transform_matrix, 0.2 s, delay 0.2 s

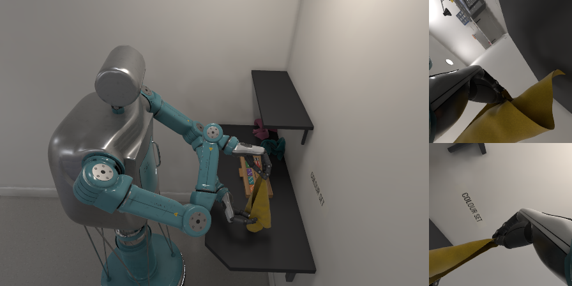R 553 -88 327, 42 -45 -79, 89 5 45, 0, tips 14 47 124, 22 51 126, 3 50 127. L 539 -120 120, 97 -24 -9, 25 97 0, 0, tips 12 -44 125, 22 -47 125, 3 -50 126. Base. Camera 384 -734 961, 0 79 -61, 100 2 3
right matrix: 0.159 0.891 0.424 0.553 0.893 0.053 -0.447 -0.088 -0.421 0.450 -0.787 0.327; gripper: 0.000; thumb: 0.014 0.047 0.124; index: 0.022 0.051 0.126; middle: 0.003 0.050 0.127
left matrix: -0.087 0.245 0.966 0.539 0.021 0.969 -0.244 -0.120 -0.996 -0.001 -0.090 0.120; gripper: 0.000; thumb: 0.012 -0.044 0.125; index: 0.022 -0.047 0.125; middle: 0.003 -0.050 0.126
base: 0.000 0.000 0.000

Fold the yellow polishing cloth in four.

right matrix: 0.160 0.903 0.399 0.557 0.900 0.033 -0.435 -0.099 -0.406 0.428 -0.807 0.321; thumb: 0.021 0.084 0.100; index: 0.017 0.020 0.108; middle: 0.006 0.033 0.116
left matrix: -0.167 0.244 0.955 0.519 0.040 0.970 -0.241 -0.113 -0.985 -0.002 -0.171 0.124; thumb: 0.021 -0.088 0.100; index: 0.017 -0.020 0.109; middle: 0.006 -0.034 0.116
